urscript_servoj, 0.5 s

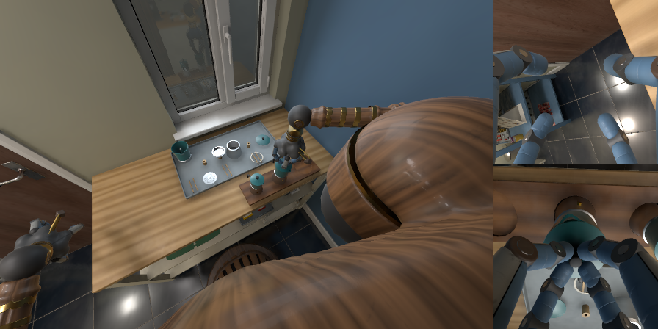R joints 92 86 -111 137 72 -79 2, 408 -419 182, 0 0 -100, 70 71 0, 15, tips 0 -17 179, 17 0 179, 0 18 179, -18 0 179. L joints -68 -49 71 127 11 -73 120, 560 577 155, 59 40 -70, 28 -92 -29, 90, tips 0 55 179, 54 0 179, 0 -55 179, -54 0 179. Torso joints 465. Base. Head -29 57. Camera 95 -34 856, 48 -26 -84, -48 -88 0
servoj([1.6058, 1.5003, -1.9309, 2.3871, 1.2537, -1.3810, 0.0292]) # right
rq_move(235) # right
set_thumb([0.000, -0.017, 0.179]) # right
set_index([0.017, 0.000, 0.179]) # right
set_middle([0.000, 0.018, 0.179]) # right
set_ring([-0.018, 0.000, 0.179]) # right
servoj([-1.1868, -0.8558, 1.2410, 2.2201, 0.1937, -1.2800, 2.0897]) # left
rq_move(138) # left
set_thumb([0.000, 0.055, 0.179]) # left
set_index([0.054, 0.000, 0.179]) # left
set_middle([0.000, -0.055, 0.179]) # left
set_ring([-0.054, 0.000, 0.179]) # left
set_torso([0.465])
set_base([0.000, 0.000, 0.0000])
set_head([-0.5005, 0.9863])

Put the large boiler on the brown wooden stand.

servoj([1.6062, 1.5026, -1.9264, 2.3888, 1.2586, -1.3827, 0.0291]) # right
rq_move(209) # right
set_thumb([0.000, -0.027, 0.179]) # right
set_index([0.028, 0.000, 0.179]) # right
set_middle([0.000, 0.028, 0.179]) # right
set_ring([-0.028, 0.000, 0.179]) # right
set_index([0.054, 0.000, 0.178]) # left
set_middle([0.000, -0.054, 0.179]) # left
set_ring([-0.054, 0.000, 0.178]) # left
set_base([0.000, 0.000, 0.0003])
